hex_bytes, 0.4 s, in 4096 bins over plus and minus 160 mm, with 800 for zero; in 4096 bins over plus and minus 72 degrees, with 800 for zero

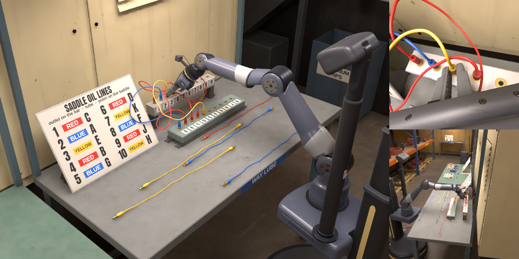R -112 938 1759, -69 71 15, 22 1 97, 11. Base. Camera 1937, 0 54 84, 100 0 0

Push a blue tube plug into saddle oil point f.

831803682800800800C4C800800800
